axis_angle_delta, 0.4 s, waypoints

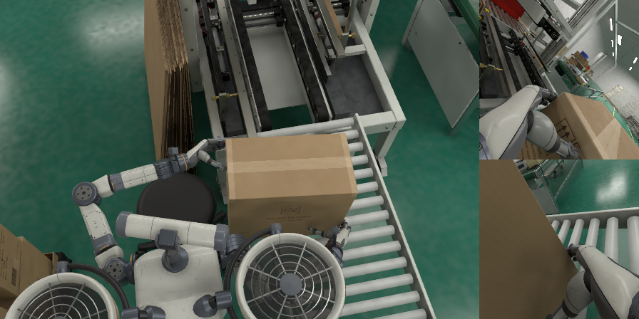R 168 -542 711, 78 27 -57, 13 -95 -27, 96, tips 15 -24 116, 21 114 119, 5 115 119, -12 117 115, -28 116 94. L 399 -213 947, -36 -92 -16, -93 36 4, 96, tips 17 9 124, 21 -100 126, 4 -107 125, -13 -107 122, -28 -104 102. Camera -412 -123 2335, 49 -8 -87, -18 -98 -1

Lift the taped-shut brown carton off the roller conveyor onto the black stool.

right position: -1.1 -1.2 2.4; rotation: 0.18 -0.69 0.70 7.1; thumb: 0.0 0.0 0.0; index: 0.0 -0.3 0.1; middle: 0.1 -0.7 0.2; ring: 0.0 0.1 0.0; little: 0.0 0.0 0.0
left position: 1.3 4.6 -2.6; rotation: 0.03 0.90 0.44 5.8; thumb: -0.2 0.3 0.0; index: 0.0 0.5 0.2; middle: 0.0 0.0 0.0; ring: 0.0 0.0 0.0
